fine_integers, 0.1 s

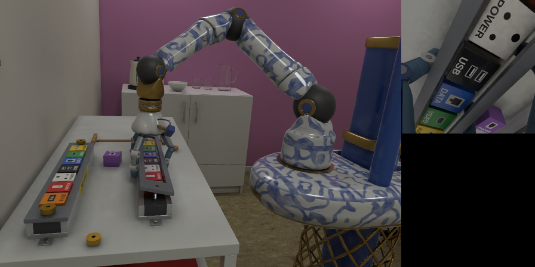R 506 -62 892, 2 2 -100, 100 -6 2, 103, tips 0 -44 150, 56 36 147, -57 36 146. Base. Camera 601 730 1214, -28 -92 -28, -96 27 6
50575,-6159,89213,-22865,-21510,-380,10330,0,-4386,14975,5647,3646,14660,-5729,3639,14590,0,0,0

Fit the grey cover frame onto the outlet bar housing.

50536,-6167,89063,-22861,-21498,-369,10642,0,-5686,14975,5347,3496,14860,-5430,3439,14790,0,0,0
